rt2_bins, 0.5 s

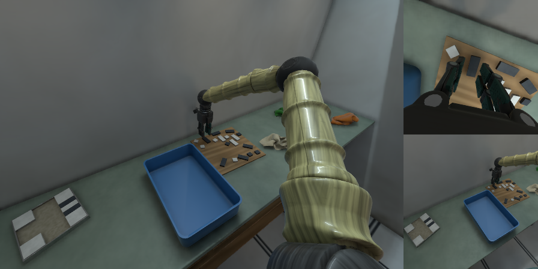R 827 -562 74, 0 0 -100, -1 -100 0, 36. Base. Camera 122 -52 707, 66 -46 -60, -57 -82 0

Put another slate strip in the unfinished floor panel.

0 128 122 105 129 128 137 174 128 128 128
